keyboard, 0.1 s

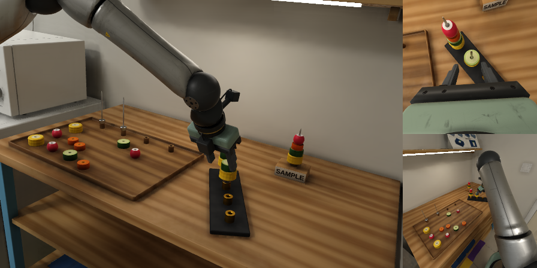R 80 359 757, 30 86 41, 81 0 -59, 53. Base. Camera 454, 3 36 93, 100 -8 0

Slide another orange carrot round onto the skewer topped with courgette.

> a20 r4 w1 q2
